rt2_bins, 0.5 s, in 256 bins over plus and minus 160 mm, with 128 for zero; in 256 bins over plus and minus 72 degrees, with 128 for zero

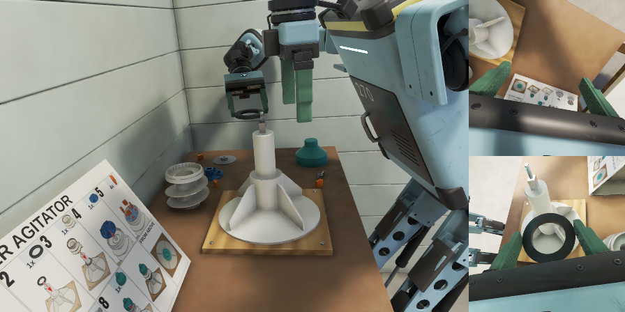R 393 -145 279, -6 78 -63, 100 7 0, 81. L 341 265 380, 0 0 -100, 0 100 0, 110. Base. Camera 442 800 507, 1 -93 -36, -100 3 -9

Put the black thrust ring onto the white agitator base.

0 116 199 178 128 128 129 91 128 128 128 128 128 128 0 128 128 128
